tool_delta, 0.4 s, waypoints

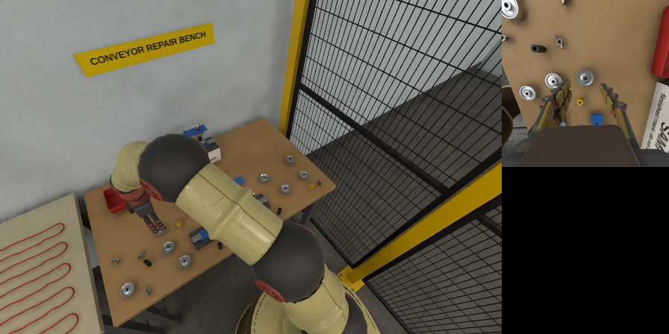R -372 846 395, 1 100 -1, -53 1 85, 62. Base. Camera 937, 0 78 62, 100 -1 0

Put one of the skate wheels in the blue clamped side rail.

R506501567500500498500 B500500500
